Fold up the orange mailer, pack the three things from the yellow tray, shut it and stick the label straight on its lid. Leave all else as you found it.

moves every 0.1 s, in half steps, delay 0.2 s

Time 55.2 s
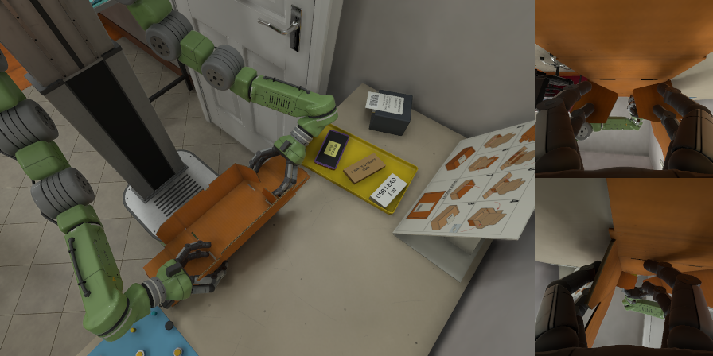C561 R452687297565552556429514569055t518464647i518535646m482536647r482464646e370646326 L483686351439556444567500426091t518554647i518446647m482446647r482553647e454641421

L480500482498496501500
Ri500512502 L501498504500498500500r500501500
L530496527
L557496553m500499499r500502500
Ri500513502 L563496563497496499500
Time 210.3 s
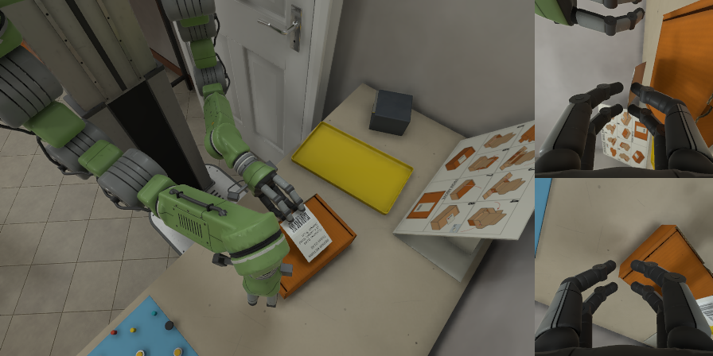C561 R488661279502600497513503599020t519482647i518517646m482518647r482483646e424621320 L504654315568514428491599511009t518516646i518491646m482491646r482514646e442659434

R509500507 L498502501501502502500
R529502519 L498510501502502506500
R554504533e538498504 L500520500504502509500
R573504544 L502530499505504513500
R579506549 L502530499507504512500
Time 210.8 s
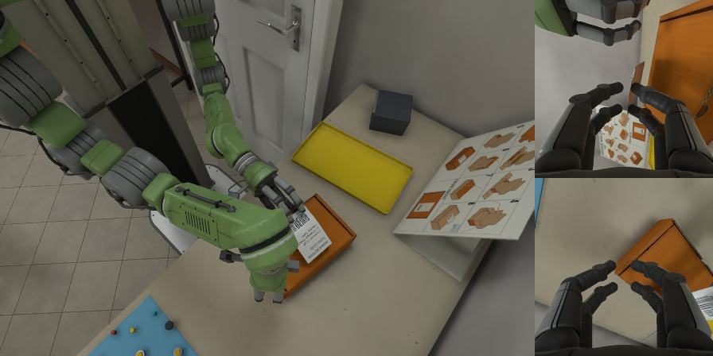C561 R495662283502600497513502599020t519482647i518517646m482518647r482482646e429620320 L504657315567518428487598513009t518516646i518491646m482491646r482514646e441659434

R579504549 L500524500506502510500
R563506540 L499522498505502509500
R536510527 L499520498506502504500
R518520523 L499516498505500502500
R512534525 L497514499506500504500
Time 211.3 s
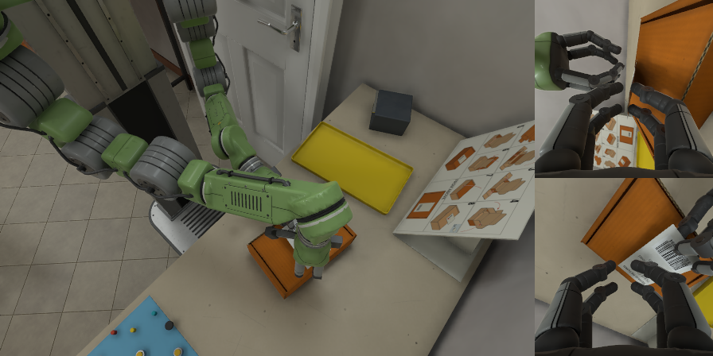C561 R513665294501600497513503599020t519482647i518517646m482518647r482482646e441616323 L505665314563528428479596519009t518516646i518491646m482491646r482514646e441659433

R510540526 L497512499
R507536519
R502530510
R500524504
R496518501 L498498501
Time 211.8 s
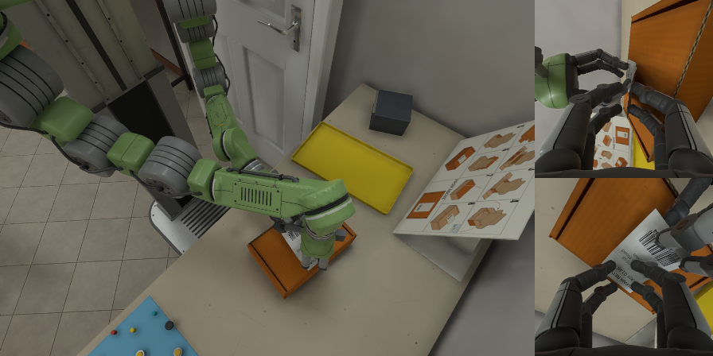C561 R516673298502600497513503599019t519482647i518516646m482518647r482482646e442620326 L505667314562531428477595521010t518517646i518491646m482491646r482515646e441659432

R496516500i500503502 Lr500499500
R496516500i500504503
Ri500505503
hold
Ri500506503
